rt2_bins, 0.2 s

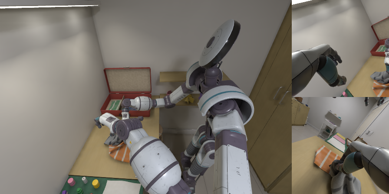R 612 -82 123, 0 31 -95, 0 95 31, 0, tips 28 52 153, 24 73 157, 6 65 151. L 614 236 497, 40 -24 -88, -76 45 -47, 56, tips 21 -20 153, 30 -96 155, 6 -97 154. Base. Camera 326 744 1056, 9 -82 -56, -100 -8 -6

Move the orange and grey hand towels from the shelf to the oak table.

0 118 122 126 124 128 120 255 128 128 128 128 128 128 128 128 128 128 128 128 128 128 128 135 128 128 128 128 128 128 128 128 128 128 128 128
